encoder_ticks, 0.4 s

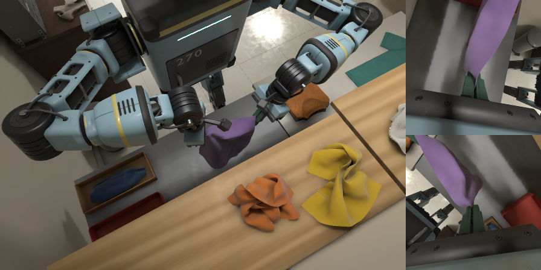R joints 126 45 -103 126 108 -76 18, 347 -141 353, 1 14 -99, 87 -49 -6, 2. L joints 90 40 -80 124 86 -69 -6, 360 45 278, 2 -46 -89, -100 -2 -1, 2. Torso joints 500. Base. Camera 610 -234 1045, -35 13 -93, 47 88 -6
3484,2555,880,3482,3274,1182,2254,2,3069,2499,1133,3458,3021,1262,1982,2,500,0,0,2048

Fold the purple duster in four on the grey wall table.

3445,2575,883,3490,3241,1197,2116,3,3115,2482,1130,3449,3062,1181,1988,3,500,0,0,2048
